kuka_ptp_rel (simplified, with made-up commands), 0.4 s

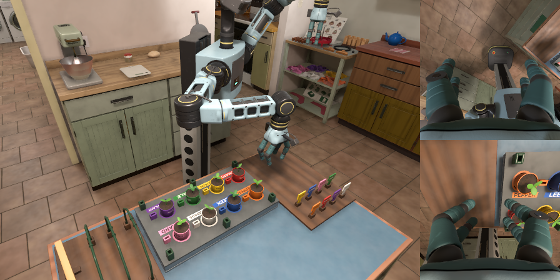R joints 77 88 -73 119 -88 94 -25, 386 -378 156, -1 0 -100, -57 -82 1, 48, tips 19 -32 131, 19 32 131, -19 32 131, -19 -32 131. L joints 158 30 -127 81 -37 106 -51, 423 186 461, -1 0 -100, 0 -100 0, 112, tips 19 66 131, 19 -66 131, -19 -66 131, -19 66 131. Torso joints 688. Base. Camera 455 -1172 753, -31 76 -57, 92 38 1

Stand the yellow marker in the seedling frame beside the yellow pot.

R: PTP_REL {A1 -0.03, A2 -0.16, A3 -0.03, A4 -0.17, A5 -0.04, A6 0.02, A7 -0.02}
R: GRIP(48.6)
L: PTP_REL {A1 -0.15, A2 -0.12, A3 -0.03, A4 -0.21, A5 -0.02, A6 0.01, A7 -0.10}
SET_base({forward 15.4, left 1.1, turn_left 0.91})
